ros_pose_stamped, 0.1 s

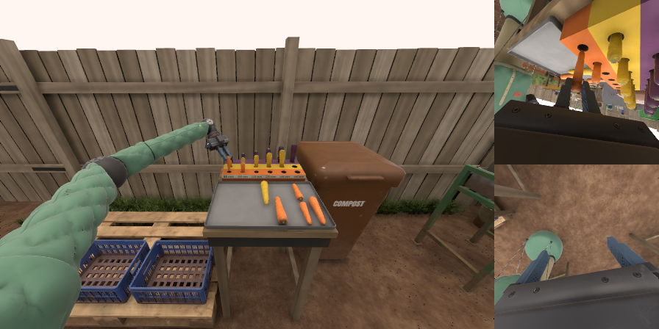R 425 -606 294, 0 0 -100, 0 -100 0, 110. L 892 285 136, -42 -64 -64, 84 -55 0, 19. Base. Head 12 27. Camera 148 17 500, 87 19 -46, 21 -98 0
right_pose: {position: {x: 0.4253, y: -0.6060, z: 0.2942}, orientation: {x: -1.000, y: 0.000, z: 0.001, w: 0.001}}
right_gripper: {position: 0.1100}
left_pose: {position: {x: 0.8918, y: 0.2853, z: 0.1358}, orientation: {x: 0.797, y: 0.429, z: -0.374, w: 0.202}}
left_gripper: {position: 0.0192}
base: {forward: 0.0000, left: 0.0000, turn_left: 0.000}
head: {pan: 0.213, tilt: 0.473}

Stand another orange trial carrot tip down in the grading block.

right_pose: {position: {x: 0.4259, y: -0.6056, z: 0.2942}, orientation: {x: -1.000, y: 0.000, z: 0.001, w: 0.001}}
left_pose: {position: {x: 0.8919, y: 0.2853, z: 0.1062}, orientation: {x: 0.797, y: 0.429, z: -0.374, w: 0.203}}
left_gripper: {position: 0.0144}
